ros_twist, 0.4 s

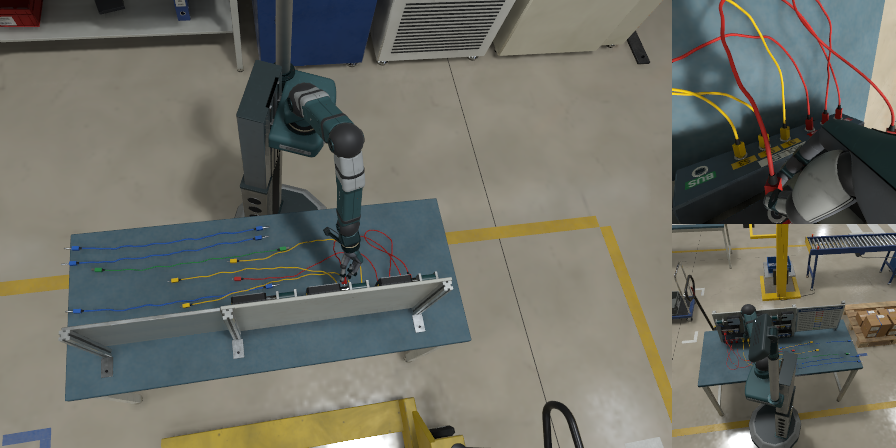R 337 -461 1079, -13 -81 -57, 70 33 -63, 0, tips 15 37 124, 17 59 125, 7 45 63. Base. Camera 219 -981 2802, 2 38 -92, 97 21 11

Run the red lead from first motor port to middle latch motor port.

twist: {linear: {x: 0.007, y: -0.013, z: 0.002}, angular: {x: 0.02, y: 0.04, z: 0.02}}
gripper: {position: 0.000}
thumb: {thumb_x: 0.000, thumb_y: 0.000, thumb_z: 0.000}
index: {index_x: 0.000, index_y: 0.000, index_z: 0.000}
middle: {middle_x: 0.000, middle_y: 0.000, middle_z: 0.000}
cmd_vel: {linear: {x: 0.000, y: 0.000}, angular: {z: 0.000}}
